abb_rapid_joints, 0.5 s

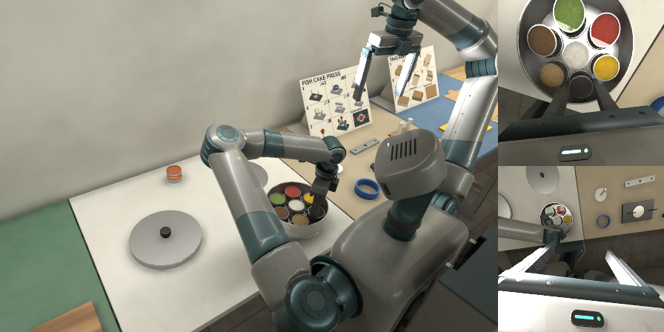R joints 163 45 -108 101 147 -115 81, 337 -278 474, 0 0 -100, -34 -94 0, 128. L joints 107 -7 -96 111 103 -77 142, 365 -159 50, 0 0 -100, 45 -90 0, 56. Torso joints 605. Camera -117 567 882, 60 -51 -61, -62 -78 5
T_ROB_R: MoveAbsJ [163.0,45.4,-107.6,100.8,147.4,-115.1,80.7], vmax, fine, tool0;
T_ROB_R: g_MoveTo 128.0;
T_ROB_L: MoveAbsJ [106.6,-7.1,-95.8,110.6,102.8,-77.2,141.9], vmax, fine, tool0;
T_ROB_L: g_MoveTo 55.5;
Set_torso [605.2];

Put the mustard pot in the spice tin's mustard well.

T_ROB_L: MoveAbsJ [106.3,-7.2,-96.0,110.4,102.7,-77.1,141.7], vmax, fine, tool0;
T_ROB_L: g_MoveTo 70.5;
